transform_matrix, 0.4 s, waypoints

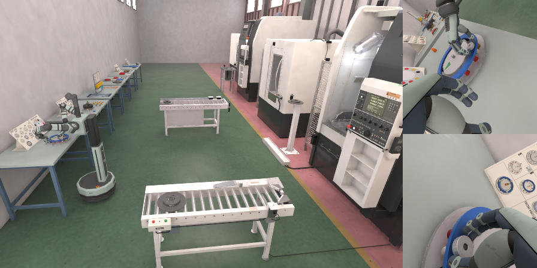R 363 -62 907, 0 0 -100, 93 38 0, 34, tips 13 16 104, 20 63 106, 5 63 105, -8 34 55. L 427 187 970, 0 0 -100, -1 100 0, 35, tips 12 -16 104, 20 -63 105, 5 -63 105, -8 -34 55. Base. Camera -1189 3054 2307, -12 -91 -41, -99 12 1
right matrix: -0.377 0.926 -0.002 0.363 0.926 0.377 -0.004 -0.062 -0.003 -0.004 -1.000 0.907; gripper: 0.034; thumb: 0.013 0.016 0.104; index: 0.020 0.063 0.106; middle: 0.005 0.063 0.105; ring: -0.008 0.034 0.055
left matrix: -1.000 -0.007 -0.004 0.427 -0.007 1.000 -0.003 0.187 0.004 -0.003 -1.000 0.970; gripper: 0.035; thumb: 0.012 -0.016 0.104; index: 0.020 -0.063 0.105; middle: 0.005 -0.063 0.105; ring: -0.008 -0.034 0.055
base: 0.000 0.000 0.000

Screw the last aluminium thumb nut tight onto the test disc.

right matrix: -0.782 0.623 -0.003 0.363 0.623 0.782 -0.006 -0.064 -0.001 -0.006 -1.000 0.907; ring: -0.009 0.034 0.055
left matrix: -1.000 -0.006 -0.004 0.426 -0.006 1.000 -0.001 0.186 0.004 -0.001 -1.000 0.970; thumb: 0.012 -0.015 0.104; index: 0.020 -0.063 0.106; middle: 0.005 -0.063 0.106; ring: -0.008 -0.034 0.056
